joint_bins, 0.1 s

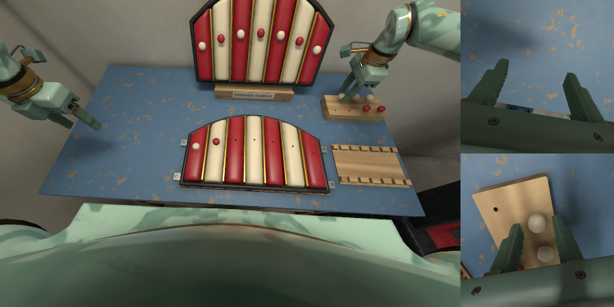R joints 101 47 -105 68 -112 92 -97, 595 -382 63, 0 -1 -100, 100 0 0, 36. L joints 83 89 -74 123 124 -108 68, 376 419 126, 0 0 -100, 0 -100 0, 68. Torso joints 267. Base. Head 3 66. Camera 156 3 472, 41 2 -91, 5 -100 0

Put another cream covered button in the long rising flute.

127 127 128 127 128 127 128 83 128 128 128 128 128 128 128 157 128 128 128 128 128 128
